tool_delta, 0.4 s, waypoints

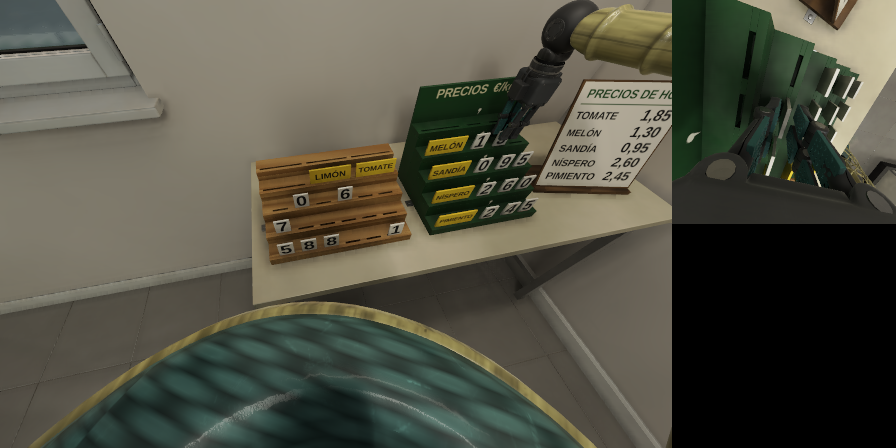R 476 395 626, 0 100 0, 21 0 -98, 20. Base. Head 18 53. Camera 601, 0 80 60, 100 0 0

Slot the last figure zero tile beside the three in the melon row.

R472502455500500500500 B500500500 E500500
